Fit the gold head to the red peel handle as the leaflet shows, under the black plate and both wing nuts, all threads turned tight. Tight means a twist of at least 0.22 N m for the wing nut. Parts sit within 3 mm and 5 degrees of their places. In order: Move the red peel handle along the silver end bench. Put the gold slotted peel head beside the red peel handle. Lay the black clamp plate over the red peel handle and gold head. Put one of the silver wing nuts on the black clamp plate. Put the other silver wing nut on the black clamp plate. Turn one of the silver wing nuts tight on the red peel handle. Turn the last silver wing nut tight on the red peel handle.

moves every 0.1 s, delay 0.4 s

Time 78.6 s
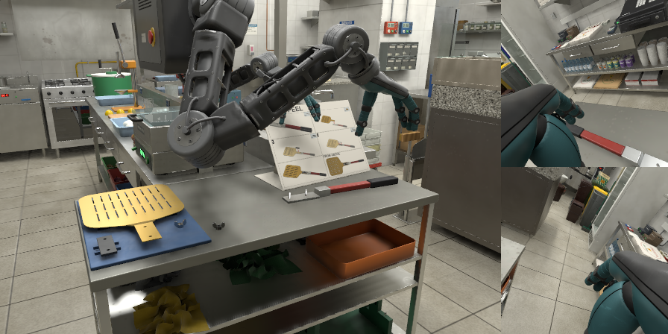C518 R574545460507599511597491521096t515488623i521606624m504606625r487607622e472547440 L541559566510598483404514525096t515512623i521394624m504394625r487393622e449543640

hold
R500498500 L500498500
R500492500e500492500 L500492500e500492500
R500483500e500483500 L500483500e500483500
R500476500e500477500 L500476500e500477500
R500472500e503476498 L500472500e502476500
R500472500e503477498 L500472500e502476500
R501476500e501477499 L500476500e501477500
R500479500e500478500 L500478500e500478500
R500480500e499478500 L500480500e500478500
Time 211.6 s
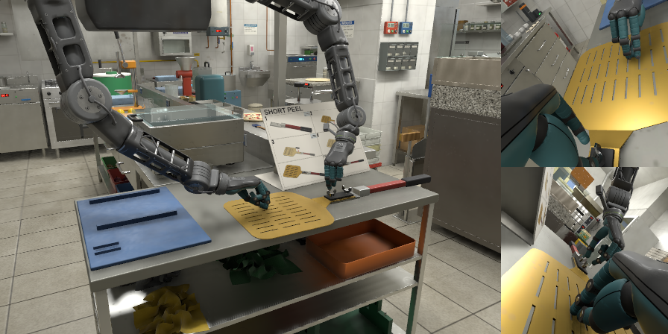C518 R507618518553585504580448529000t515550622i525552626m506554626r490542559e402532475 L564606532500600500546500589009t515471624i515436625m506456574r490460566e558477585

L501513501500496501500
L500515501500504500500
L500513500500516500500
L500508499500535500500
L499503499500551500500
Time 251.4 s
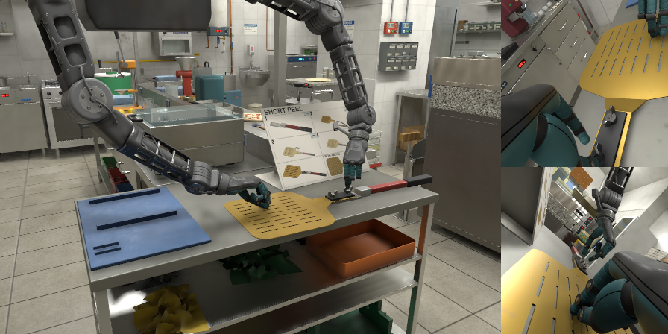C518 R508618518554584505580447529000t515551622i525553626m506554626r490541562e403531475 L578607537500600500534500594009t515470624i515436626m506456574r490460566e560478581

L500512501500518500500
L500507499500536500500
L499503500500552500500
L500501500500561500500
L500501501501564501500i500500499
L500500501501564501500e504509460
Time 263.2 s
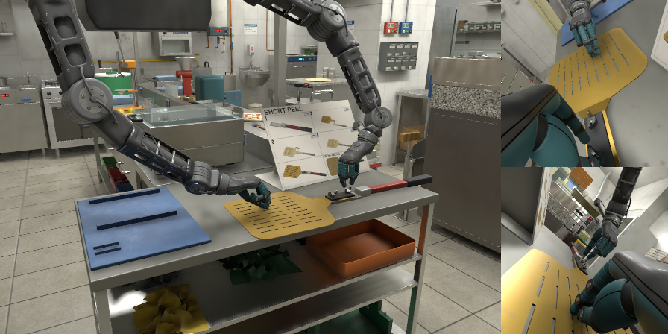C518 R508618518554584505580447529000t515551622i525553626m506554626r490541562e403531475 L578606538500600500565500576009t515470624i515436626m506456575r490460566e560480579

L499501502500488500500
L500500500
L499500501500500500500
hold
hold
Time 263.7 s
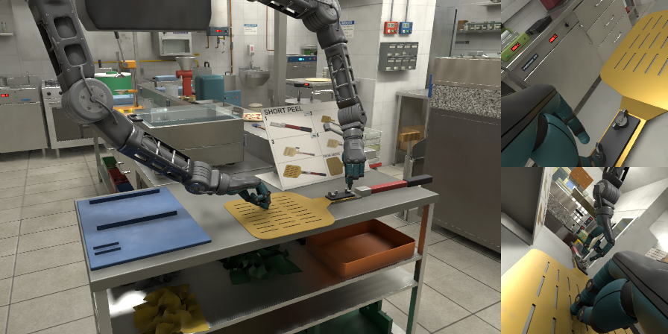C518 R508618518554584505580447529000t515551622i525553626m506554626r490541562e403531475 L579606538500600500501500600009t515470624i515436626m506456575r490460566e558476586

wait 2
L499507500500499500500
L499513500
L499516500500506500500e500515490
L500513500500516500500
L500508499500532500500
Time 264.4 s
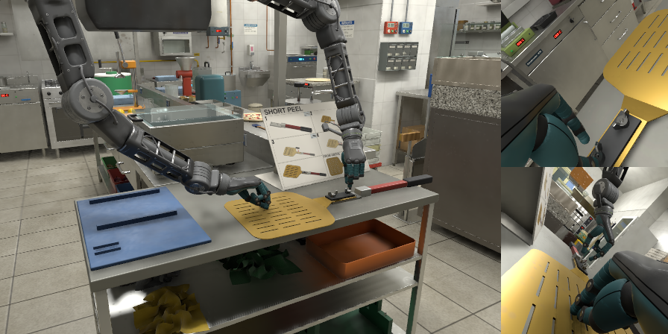C518 R508618518554584505580447529000t515551622i525553626m506553626r490541562e403531475 L579607538500600500500500600009t515470624i515436626m506456575r490460566e558476586

L498504501500545500500
L499501501500554500500
L499500501501559501500
L499500501501562501500i500501499
L499500501501562501500i500502499
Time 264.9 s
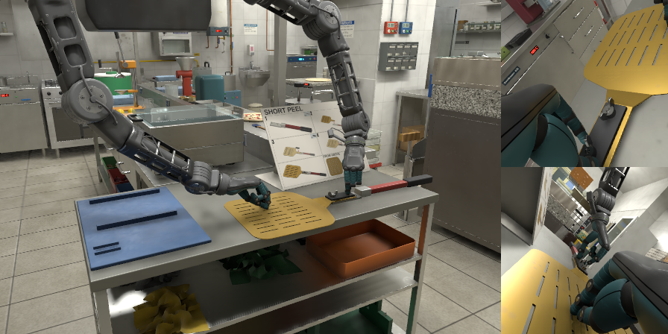C518 R508618518554584505580447529000t515551622i525553626m506553626r490541562e403532475 L578612538501600499538500593010t516471624i515435626m506456575r490460566e558484579

L499500501501562500500e505508461
L500500501501562500500
L500500500501562500500t498499500
L499500501501562501500
L499500500501563501500i500502500
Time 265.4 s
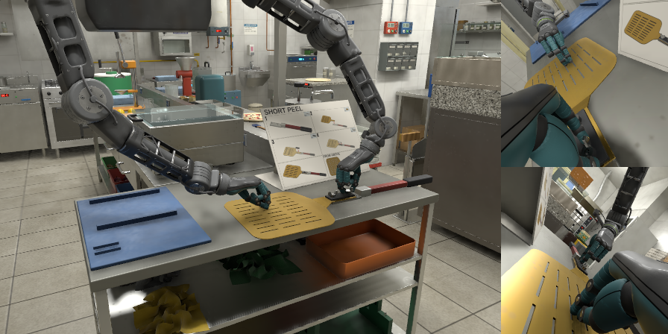C518 R508618518554584505580447529000t515551622i525553626m506554626r490541562e403532475 L578612538500600499597500525010t516471624i515435625m506456575r490460566e560490565

L499500500501563501500
L499500500500562501500i500502499
L498501500500562501500t499498499
L498501500500562501500i500503499e505487497
L498500500500561500500i500502500
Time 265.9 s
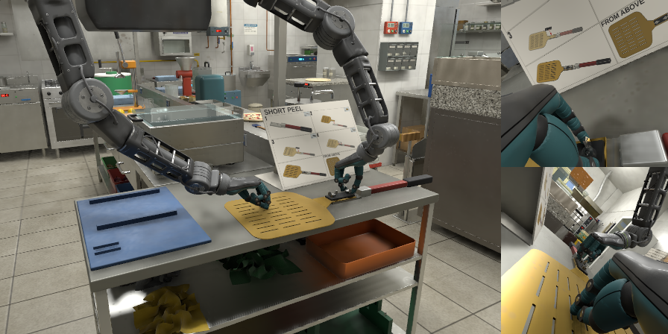C518 R508618518554584505580447529000t515551622i525553626m506554626r490541562e403531475 L578612538500600500559500419010t515471625i515435626m506456575r490460566e563488551

L497498500500527500500
L496496501500480500500
L498493501500447500500i500499500
L498491501500438500500
L498491500499437500500t501500500
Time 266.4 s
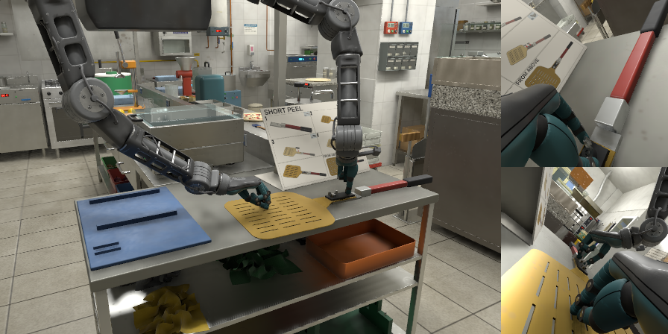C518 R508618518554584505580447529000t515551622i525553626m506554626r490541562e403531475 L578612538500600500471500404009t516471624i515437625m506456575r490460566e565483550

L498492499499436500500
L499493500499436500500e499502514
L499495500499436500500
L499498500499436500500
L499500500499436500500
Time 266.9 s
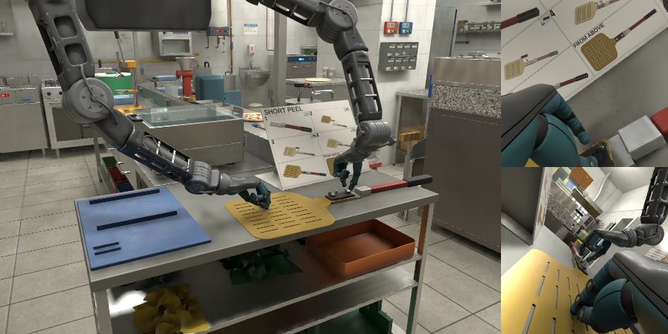C518 R508618518554584505580447529000t515551622i525553626m506553626r490541562e403531475 L578608538501600500565500424008t515470624i515437625m506456575r490460566e564485554

L500500500499436500500
L500500500499436500500
L500500501499436500500
L499500500499437500500
L500500501500442500500
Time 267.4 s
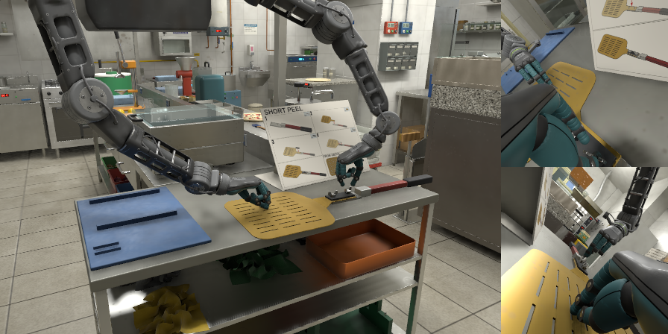C518 R508618518554584505580447529000t515551622i525553626m506554626r490541562e403531475 L578607538501600500597499524008t515470624i515437625m506456575r490460566e562484566

L500500500500449500500
L500500500500457499500
L499500501500474499500
hold
hold
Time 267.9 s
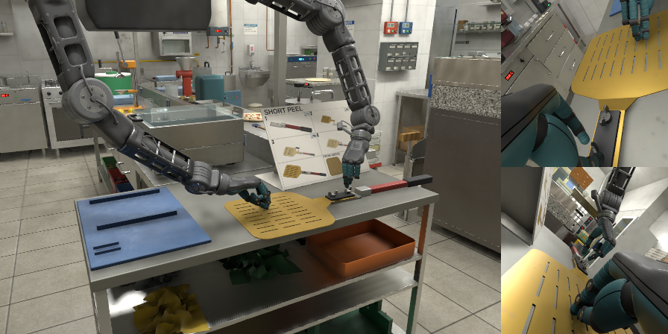C518 R508618518554584505580447529000t515551622i525553626m506553626r490541562e403531475 L579606538500600500530500595008t515470624i515437625m506456575r490460566e560477581

L499501501500500500500
hold
hold
L499500500
hold
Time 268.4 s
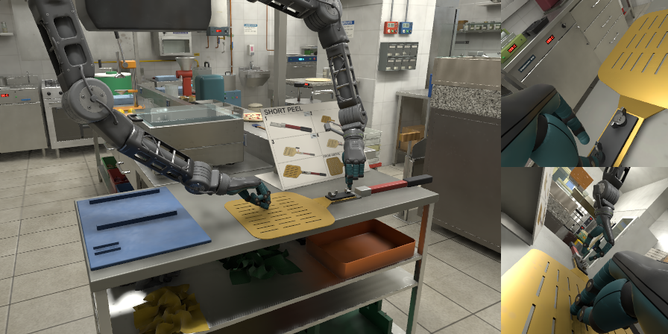C518 R508618518554584505580447529000t515551622i525553626m506554626r490541562e403531475 L579606538500600500507500600008t515470624i515437625m506456575r490460566e559475584

hold
L499504500500498500500
L499510500500496500500
L499514500499501500500
L500514500499510500500
L500510500500525500500
L499505500500540500500e506513474
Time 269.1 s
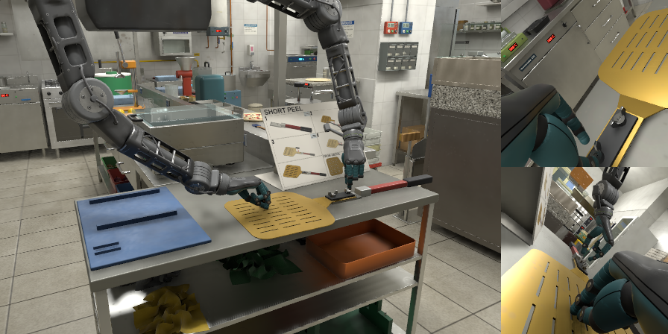C518 R508618518554584505580447529000t515551622i525553626m506554626r490541562e403531475 L578608538500600500504500600008t515470624i515437625m506456575r490460566e558477584

L499502500500551500500
L499501500501557501500t500501500
L498501501501560501500
L499500501501561500500t499500500
L499500501501561500500
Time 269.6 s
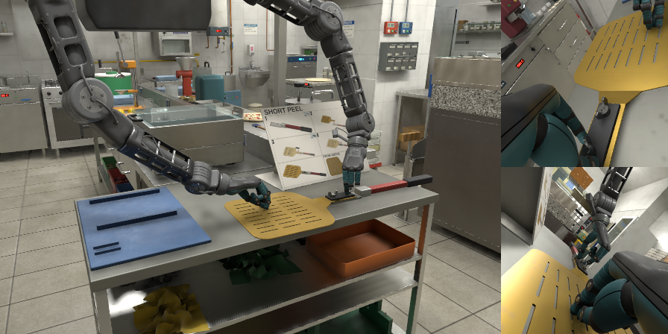C518 R508618518554584505580447529000t515551622i525553626m506553626r490541562e403531475 L578612538501600499552501586009t516470624i515436625m506456575r490460566e560484575

L499500501501561500500t498500500
L499501501501562501500
L499501501501562501500e505495472
L499501500501562501500t498499501
L499500500500561500500
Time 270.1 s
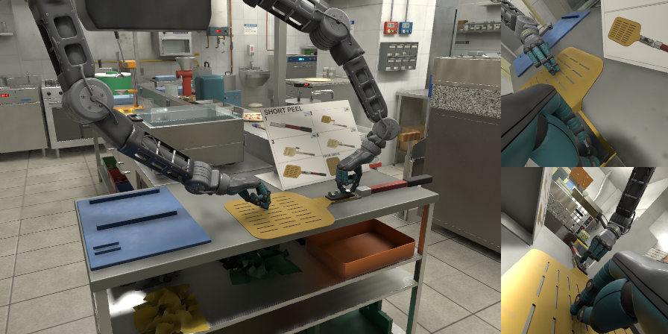C518 R508618518554584505580447529000t515551622i525553626m506554626r490541562e403531475 L578612538500600499600500498010t516471624i515436625m506456575r490460566e561490558

L498500500500561500500i500501500
L498501501500561501500
L498501500501561501500
L497501500501561501500t499499499e504488492
L497500500500543500500i500501500
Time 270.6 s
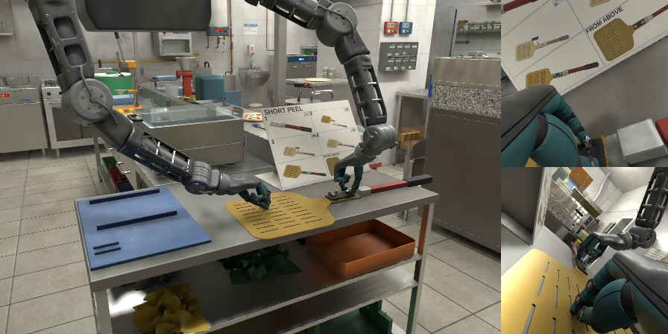C518 R508618518554584505580447529000t515551622i525553626m506553626r490541562e403532475 L578612538500600500546500411010t515471625i515436625m506456575r490460566e564485548

L497498501499499500500t499498499
L497495501500459500500
L497492501500439500500
L498491500500436500500
L498491500499436500500t501500500
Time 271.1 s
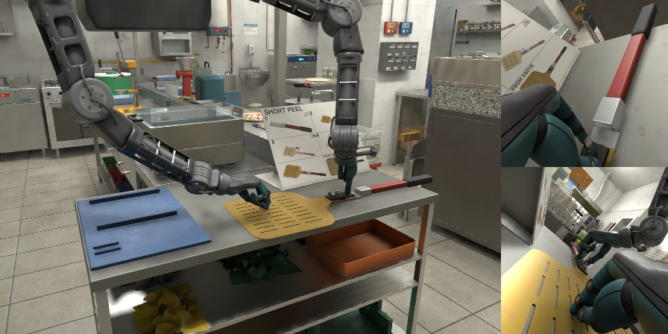C518 R508618518554584505580447529000t515551622i525553626m506554626r490541562e403531475 L578612538501600500475500403010t515471625i515436626m506456575r490460566e566481546

L498492499499436500500t501501500i500499500
L499494500499436500500
L499497500499436500500e498502521
L499499500499436500500
L500500500500436500500
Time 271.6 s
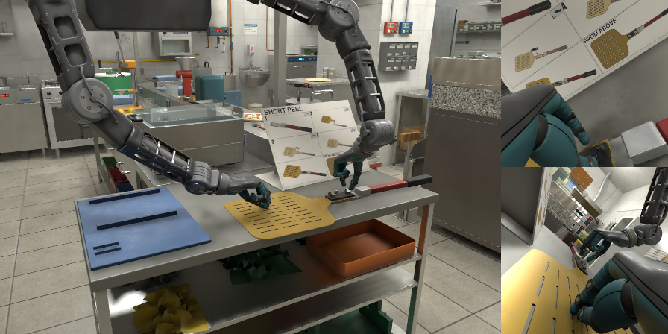C518 R508618518554584505580447529000t515551622i525553626m506553626r490541562e403531475 L578608538501600500573500432008t514470624i515437625m506456575r490460566e565483552

L500501501500436500500
L500501500499436500500
L500500500499436499500
L500500500499438499500
L500500501499444499500
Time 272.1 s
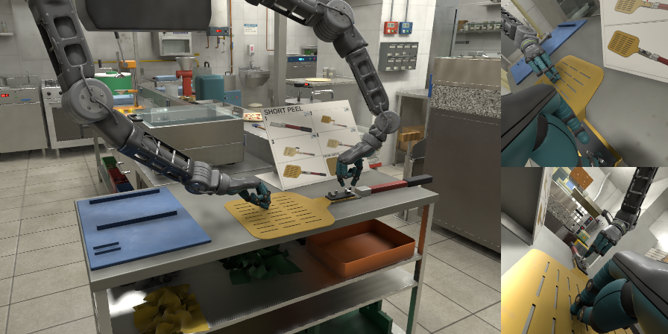C518 R508618518554584505580447529000t515551622i525553626m506553626r490541562e403531475 L578607538500600501594500535010t515470624i515436625m506456575r490460566e563483565

L500500501499451500500
L500500501500468500500
L499500501500485500500
L499500500
hold
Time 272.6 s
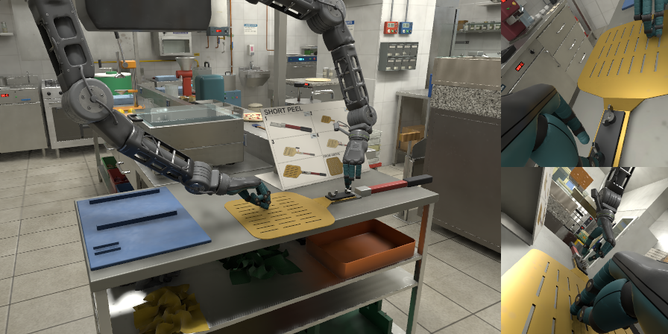C518 R508618518554584505580447529000t515551622i525553626m506553626r490541562e403531475 L579607538500600500521500598010t515470624i515436625m506456575r490460566e560476581

hold
L499507501500496500500
L499513501501493500500
L499515500501501500500
L500512499500514500500
